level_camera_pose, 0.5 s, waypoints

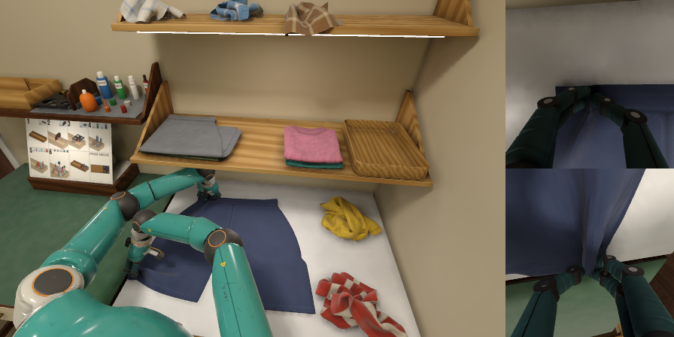R -411 801 499, -36 93 -9, -14 -15 -98, 0, tips 0 -10 146, 12 8 146, -12 4 147. L -201 800 849, -8 93 36, 98 14 -14, 4, tips 0 11 146, 12 -7 147, -12 -13 148. Base. Camera 1601, -1 60 80, 100 1 0
R397700375464593491486485402000t500500500i500500500m500500500 L450700462492593536598514486004t500500500i500500500m500500500 B500500500

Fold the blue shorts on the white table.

R397701375464593491486485402000t500528483i500478489m500477487 L450700462492593536598514486000t500478491i500518493m500519494
